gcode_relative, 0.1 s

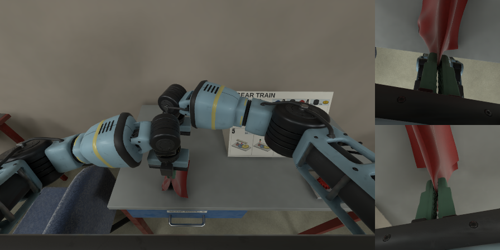R 500 46 948, 2 2 -100, 9 100 2, 5. L 366 54 947, 2 1 -100, -9 -100 -1, 5. Base. Head 0 45. Camera 116 0 1429, 71 0 -71, 0 -100 0

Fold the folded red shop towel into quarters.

T1 G91 G1 X4.0 Y-9.2 Z7.4 A1.1 B-1.2 C-5.5 S6.2
T2 G91 G1 X7.9 Y3.9 Z5.9 A1.1 B-0.9 C-5.5 S6.1
